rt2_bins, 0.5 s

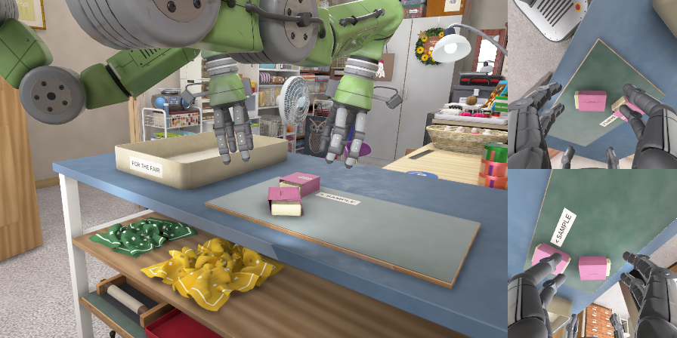R 544 -34 971, -16 13 -98, -61 -79 0, 90, tips 18 -53 147, 18 53 146, -18 53 146, -18 -52 147. L 390 85 969, 16 -13 -98, 61 79 -1, 90, tips 19 53 147, 18 -53 146, -18 -53 147, -18 53 147. Base. Camera 15 -522 1117, 54 80 -25, 83 -56 2

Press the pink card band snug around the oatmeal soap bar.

0 123 132 125 125 125 128 54 128 124 127 128 132 127 128 132 127 128 124 127 123 132 129 128 128 128 72 128 128 128 128 128 128 128 128 128 128 128 128 128 128 128
